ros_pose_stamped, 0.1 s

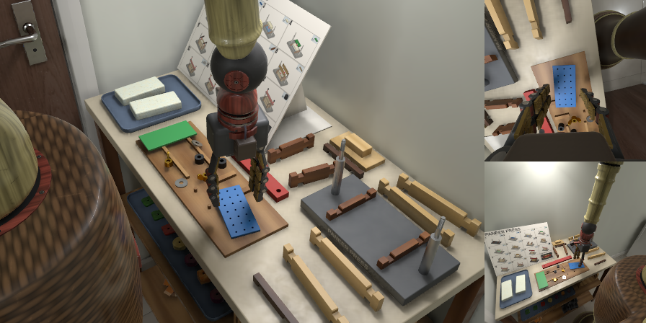R 412 109 73, 1 9 -100, -100 8 -1, 65. Camera 140 -510 732, 32 69 -66, 91 -42 0
pose: {position: {x: 0.4122, y: 0.1093, z: 0.0731}, orientation: {x: -0.676, y: 0.736, z: 0.028, w: 0.034}}
gripper: {position: 0.0653}

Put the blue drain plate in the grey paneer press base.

pose: {position: {x: 0.4133, y: 0.1099, z: 0.0652}, orientation: {x: -0.676, y: 0.736, z: 0.030, w: 0.033}}
